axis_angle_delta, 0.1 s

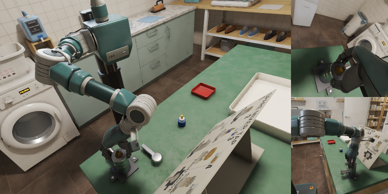R 587 -238 90, -1 -1 -100, -57 -82 1, 45, tips 16 17 124, 24 77 125, 6 77 125, -10 40 58, -22 40 53. Camera 955 -288 602, -70 36 -62, 54 84 -12

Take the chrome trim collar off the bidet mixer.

position: 0.0 0.0 0.0; rotation: -0.79 0.62 0.05 0.1; gripper: 3.0; thumb: 0.3 3.9 -1.3; index: -0.2 -2.1 -0.5; middle: 0.0 -2.1 -0.7; ring: 0.0 0.1 -0.2; little: 0.0 0.1 -0.2
